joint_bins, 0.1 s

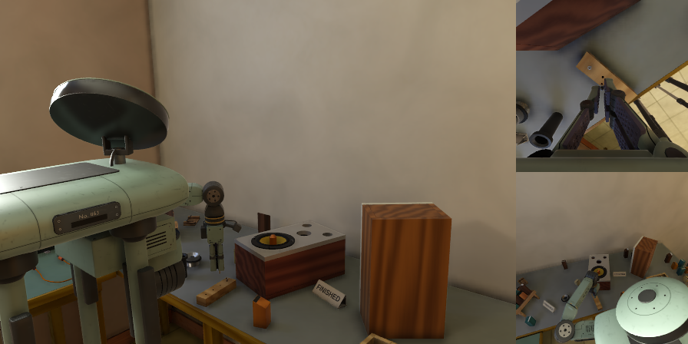R joints -93 108 76 131 67 88 2, 542 134 102, 0 0 -100, -67 -74 -1, 7. Torso joints 604. Base. Camera -332 -899 701, 71 67 -21, 69 -73 -3

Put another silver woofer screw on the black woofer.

128 130 119 124 122 134 100 0 128 128 128 128
